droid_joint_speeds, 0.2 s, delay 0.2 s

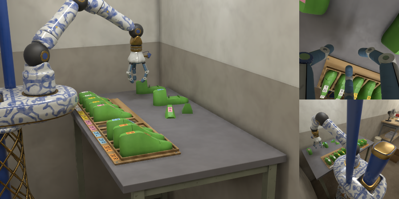R joints -35 44 -30 87 25 56 93, 564 138 962, -1 0 -100, -9 -100 0, 54, tips 0 -45 148, 26 16 146, -26 15 147. Torso joints 590. Base. Camera -111 -1886 1456, 33 90 -27, 94 -35 -2

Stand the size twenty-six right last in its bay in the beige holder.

[0.19, 0.74, 0.06, -1.54, 0.03, 0.70, 0.45, 0.62, 0.000, 0.000, 0.000, 0.000, 0.000, 0.000, 0.000, 0.000, 0.000, 0.000, 0.000, 0.000, 0.00]
